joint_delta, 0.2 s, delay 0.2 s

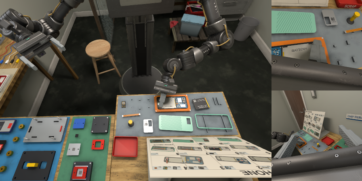R joints 7 51 29 119 -59 18 -112, 498 -366 345, 65 76 -7, 76 -65 2, 110. L joints 40 27 -69 104 -13 -59 -112, 581 65 31, 71 -30 -63, -39 -92 0, 0. Torso joints 754. Camera 874 -42 675, -52 -3 -85, 5 100 -6

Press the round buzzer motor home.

L502499512509476492513525
